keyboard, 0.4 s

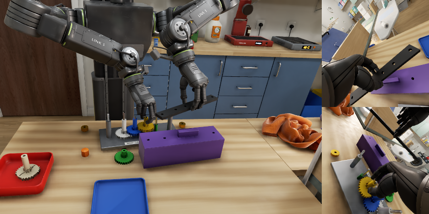R -21 407 686, 1 100 -2, 67 -2 -74, 22, tips 12 22 105, 20 57 106, 5 57 105, -8 34 49, -18 35 44. L 104 304 605, 0 100 0, -67 0 74, 23, tips 12 -22 105, 20 -57 105, 6 -57 105, -9 -36 47, -18 -35 43. Base. Camera 481, 3 47 88, 100 -7 0

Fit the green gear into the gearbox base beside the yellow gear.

R> r13 s1 z3 middle 1 -1 0 ring 0 0 3 little 1 -2 3 L> x15
